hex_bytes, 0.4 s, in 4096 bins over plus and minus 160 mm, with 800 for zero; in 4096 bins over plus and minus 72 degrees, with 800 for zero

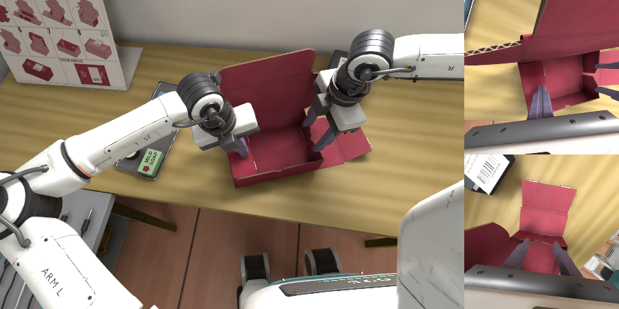R 164 563 285, -11 99 -1, 22 1 -97, 63. L -14 567 248, 24 97 6, 95 -24 20, 0. Base. Camera 643, -7 92 39, 100 8 0

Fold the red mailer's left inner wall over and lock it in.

80080080080080080080681C6CF8BB8C57FB801FF4800800800
